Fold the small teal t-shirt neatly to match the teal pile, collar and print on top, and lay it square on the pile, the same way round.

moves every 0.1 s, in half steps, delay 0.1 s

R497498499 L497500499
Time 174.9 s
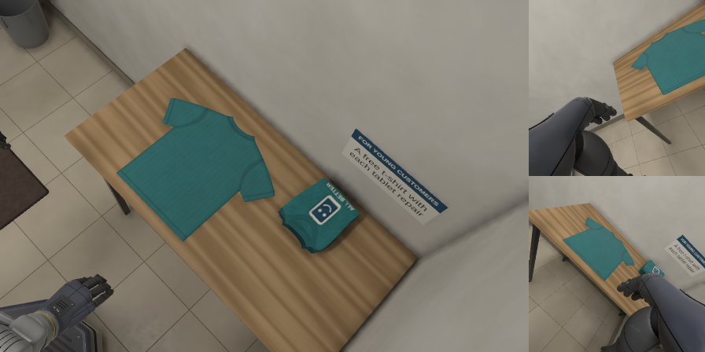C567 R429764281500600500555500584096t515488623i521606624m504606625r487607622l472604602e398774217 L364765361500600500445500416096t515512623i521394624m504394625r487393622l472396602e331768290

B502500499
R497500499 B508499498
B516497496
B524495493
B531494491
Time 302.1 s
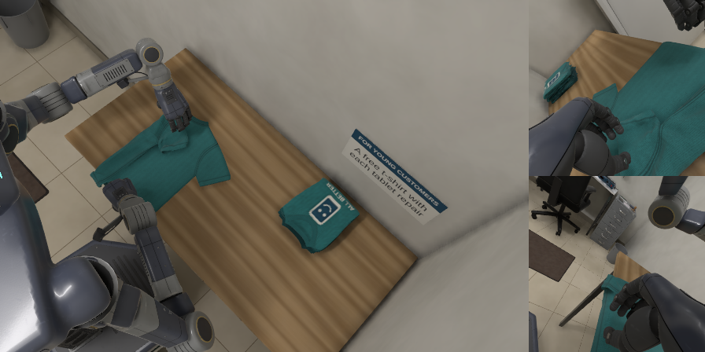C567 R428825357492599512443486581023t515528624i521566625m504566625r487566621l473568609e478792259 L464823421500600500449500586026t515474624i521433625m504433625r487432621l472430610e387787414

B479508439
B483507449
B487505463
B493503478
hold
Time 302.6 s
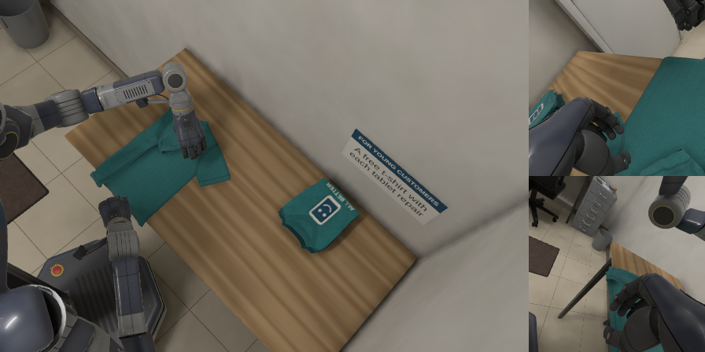C567 R427825347495599513460486590023t515528624i521566625m504566625r487566621l473568609e460792243 L474823402500600500467500594026t515474624i521433625m504433625r487432621l472430610e397787411

hold
hold
hold
hold
R499500494503500501500t500493500i500507500m500507500r500507500l500507500 L500498496
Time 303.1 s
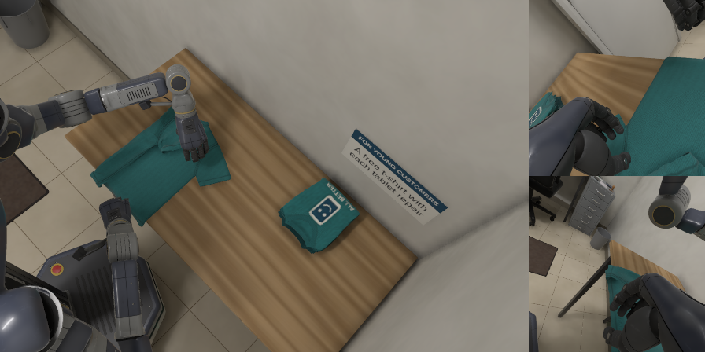C567 R427826347495599513460486591023t515528624i521566625m504566625r487566621l473568609e460792243 L475823402500600500468500595026t515474624i521433625m504433625r487432621l472430610e397787411

R503504494505500501500t500487500i500513500m500514500r500512500l500513500 L508498493
R507504492505502501500i500512500r500512500 L511498491
R507506489506502503500t500492500m500507500l500508500 L510500490
R506506487509500504500l500503500 L511500487
R508508486511500503500 L513498486
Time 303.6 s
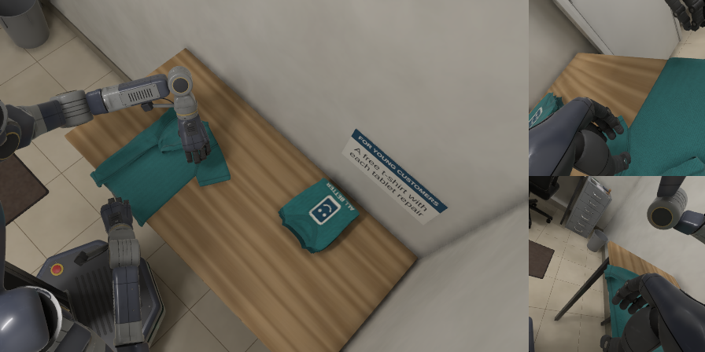C567 R429827345493598518461480590049t515515624i521579625m504579625r487579622l472581609e460789237 L477823400500600500468500595026t515474624i521433625m504433625r487432621l472430610e399786411

R508508486511502503500r500501500 L515498487500502500500
R508510486512502505500 L515500487
R510510485513502506500 L517500486
R511512487515502505500 L517500486
R509512488516500507500 L517502486
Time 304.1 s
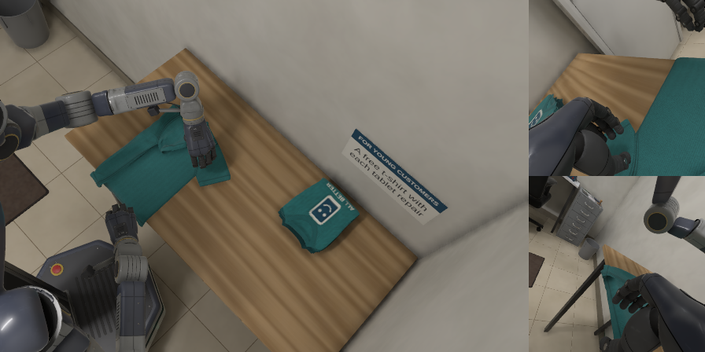C567 R431829342489595530464468588050t515514624i521579625m504579625r487580621l472582609e462781228 L482823397500600500468500595026t515474624i521433625m504433625r487432621l472430610e404785410

R514514488515502505500 L517502486
R516516488514504504500e508478486 L516502488
R516516491514504504500 L515502489500502500500
R512516493515504505500 L514504488
R510514494517502506500 L514504488
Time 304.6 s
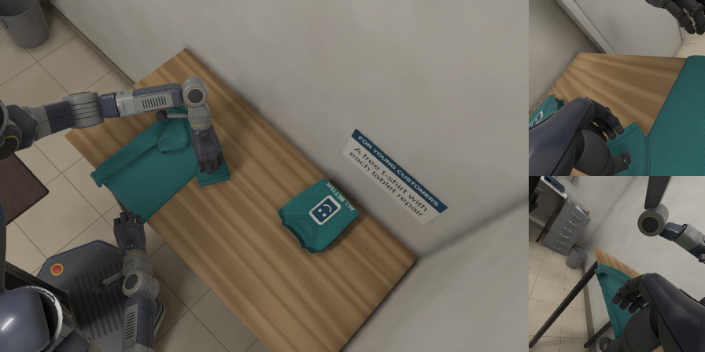C567 R436834340486589543468455583050t515514624i521579625m504579625r487580621l472582609e457780222 L487824393500600500469500595026t515474624i521433625m504433625r487432621l472430610e408783409

R511514496519502505500 L513506490
R512514500517502506500 L514508492
R513514502517502506500 L511508491502502499500
R513514502517502506500 L510508494
R509514504516502504500e468522516 L509510492
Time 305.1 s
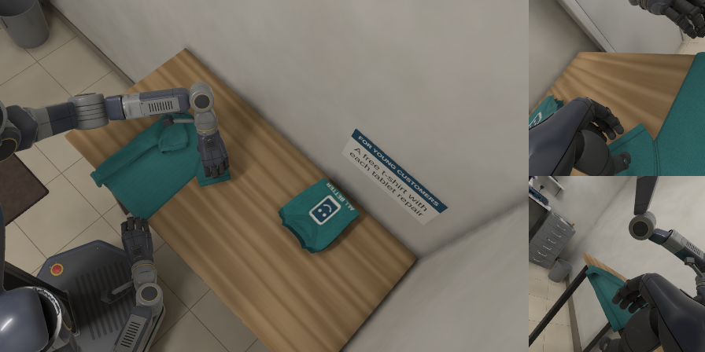C567 R440837340482579558474439575050t515514624i521579625m504579625r487580621l472582609e436791222 L491827391500600500470500595026t515474624i521433625m504433625r487432621l472430610e412782408

R507512505515502505500e480518518 L508510493
R508512507515502505500e481518520 L504510495
R508510507515502505500 L505508497
R505508509514502504500 L503510498500502500500
R503506510512502505500e493514520 L502510496
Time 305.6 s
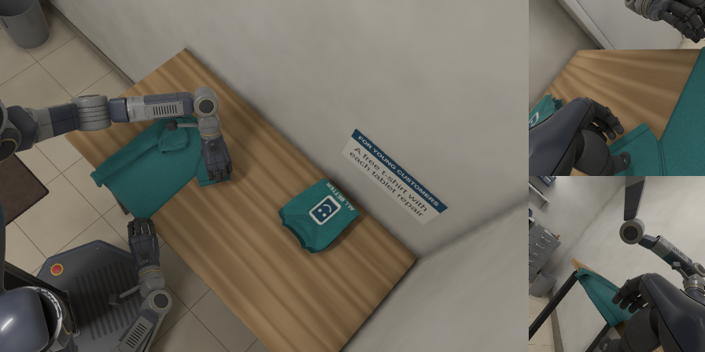C567 R442840342479569570479427565050t515514624i521579625m504579625r487580621l472582609e430796228 L493830390500600501470499595026t515474624i521433625m504433625r487432621l472430610e414782407

R503504510512502505500e501512518 L501510497
R503504510511502503500e503510517 L499510498
R502502511509502504500 L499508498
R501502509508500502500 L499508498
R500502507505500501500 L499506498
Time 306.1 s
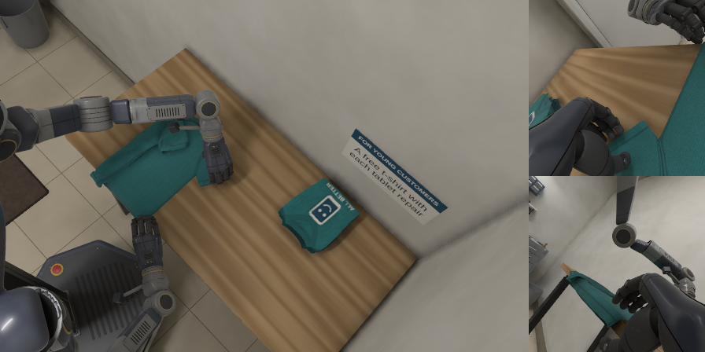C567 R443841345478560577483420558050t515514624i521579625m504579625r487580621l472582609e430799232 L494833389500600501471499596026t515474624i521433625m504433625r487432621l472430610e414782406

R499502505505502501500 L499504498
hold
R498500501501500502500 L497500499
hold
hold
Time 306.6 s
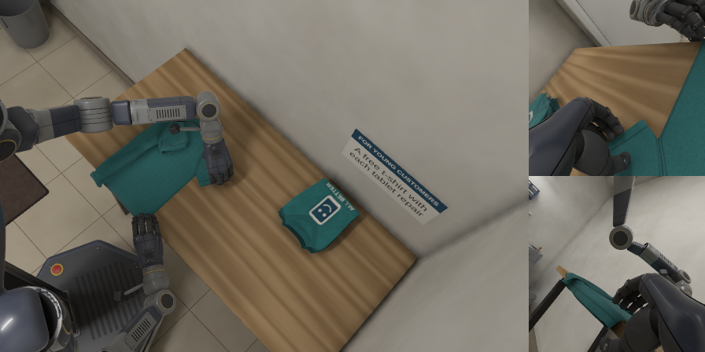C567 R443841347477557579484418555050t515514624i521579625m504579625r487580621l472582609e429800234 L494834389500600501471499596026t515474624i521433625m504433625r487432621l472430610e414782406

R498498504 L498500501
R495498512
R493498516 L499502498
R493500516 L499504498499502498500
R494500513 L499506498
